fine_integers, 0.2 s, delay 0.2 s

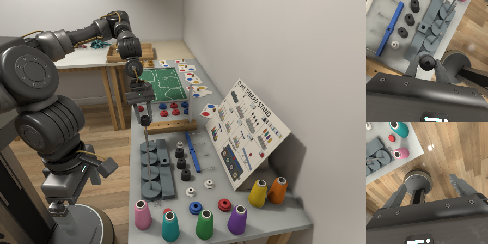R 474 -279 267, 0 0 -100, 0 -100 0, 110. L 506 186 169, 19 -38 -91, -89 -46 1, 38. Base. Camera 694 -550 675, -3 82 -57, 100 4 1
47448,-27950,26677,-31414,0,18,11000,50608,18628,16866,24496,-14812,5367,3832,0,0,0

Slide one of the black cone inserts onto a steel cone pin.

47457,-27969,26665,-31413,0,18,11000,50592,18622,10877,24477,-14844,5346,0,0,0,-4
